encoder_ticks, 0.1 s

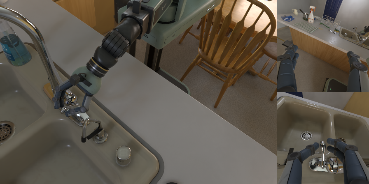R joints 73 93 36 -27 -50 105, 153 -789 138, -13 -75 -64, -96 -7 28, 20, tips 0 -19 145, 12 18 146, -12 18 146. L joints 14 103 75 67 -95 25, 575 71 280, 23 -89 -40, -92 -34 21, 126, tips 0 75 145, 12 -74 147, -12 -74 147. Torso joints 674. Camera 497 -898 662, -35 48 -81, 74 67 7
2876,3110,36,1738,1479,3241,20,0,-19,145,12,18,146,-12,18,146,2209,3215,75,2810,972,2334,126,0,75,145,12,-74,147,-12,-74,147,674

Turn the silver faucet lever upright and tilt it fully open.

2878,3104,38,1738,1485,3241,9,0,-15,145,12,14,146,-12,14,146,2209,3215,75,2810,973,2334,126,0,75,145,12,-74,147,-12,-74,147,674
